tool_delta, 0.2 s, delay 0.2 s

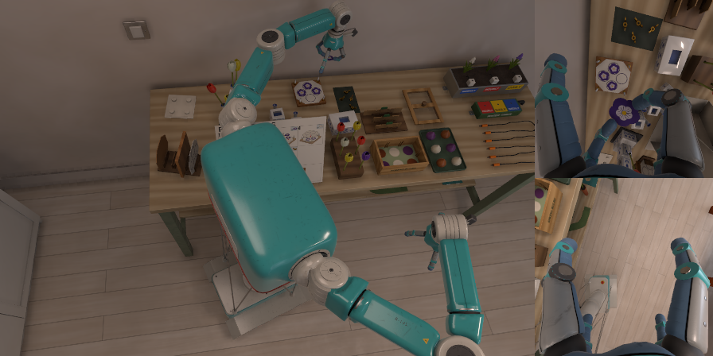R 542 1036 319, 31 94 14, -28 23 -93, 126, tips 0 -80 119, 80 0 119, 0 80 119, -80 0 119. L 299 1119 1118, 0 100 -1, 90 0 -43, 33, tips 0 23 111, 89 0 114, 0 -23 111, -90 0 114. Base. Camera 1390, 4 89 45, 100 -4 0

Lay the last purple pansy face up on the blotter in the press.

R500501499500500500500t500500501i500500500m500501500r500500501 L497492574500500416496t500499499i500500500m500502499r498500498 B498500498
